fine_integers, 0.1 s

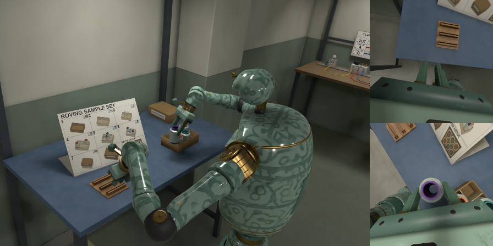R 501 -205 170, 29 39 -87, 80 -60 -1, 55. L 490 299 167, 47 -17 -87, -34 -94 0, 18. Base. Camera -125 1135 937, 36 -83 -44, -90 -43 9
50093,-20460,16982,-25430,-12618,-6539,5531,49032,29868,16724,29065,-5133,7712,1788,0,0,0

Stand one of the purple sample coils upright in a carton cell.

51450,-23050,17934,-26427,-11020,-6796,4577,48995,29825,16746,29066,-5135,7710,1788,-18,1,0
